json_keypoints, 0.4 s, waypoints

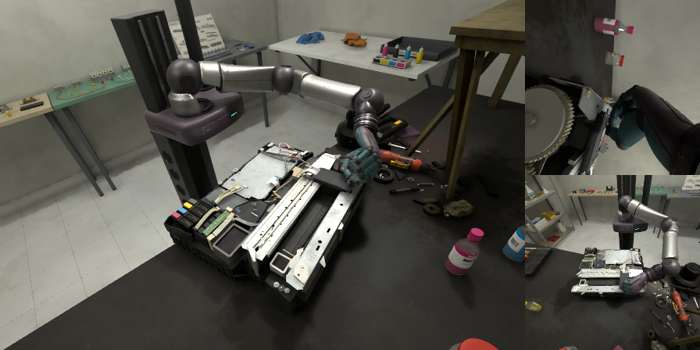R 622 3 132, -33 -79 -52, 91 -41 3, 0, tips 18 39 106, 19 52 107, 7 44 69, -10 41 62, -21 40 56. Base. Camera 804 -498 583, -53 57 -63, 78 61 -11
{"arm": {"points": [661.5, 97.5, 194.0, 612.6, 6.8, 131.8, 630.9, -1.3, 132.5], "thumb": [17.8, 39.4, 105.6], "index": [19.2, 52.1, 107.3], "middle": [6.5, 43.5, 69.2], "ring": [-9.7, 41.2, 61.6], "little": [-21.4, 39.5, 56.1]}, "base": [0.0, 0.0, 0.000]}

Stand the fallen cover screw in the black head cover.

{"arm": {"points": [656.2, 95.6, 211.1, 610.8, 5.6, 145.3, 629.3, -2.1, 146.0], "thumb": [18.2, 39.9, 105.3], "index": [19.8, 51.7, 107.3], "middle": [6.5, 43.6, 70.1], "ring": [-9.8, 41.3, 61.4], "little": [-21.1, 39.2, 56.6]}, "base": [-0.1, -0.2, 0.000]}
